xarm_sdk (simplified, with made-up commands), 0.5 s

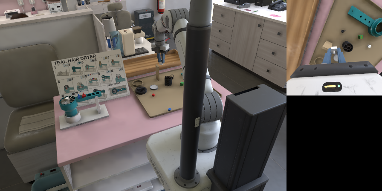R 727 -153 155, 3 -7 -100, -87 -50 1, 19. Base. Camera -456 427 771, 78 -28 -56, -38 -92 -6
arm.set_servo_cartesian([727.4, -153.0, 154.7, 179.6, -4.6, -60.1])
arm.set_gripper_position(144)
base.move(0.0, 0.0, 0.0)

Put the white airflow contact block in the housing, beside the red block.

arm.set_servo_cartesian([690.2, -30.4, 166.8, 179.3, -4.5, -67.5])
arm.set_gripper_position(0)
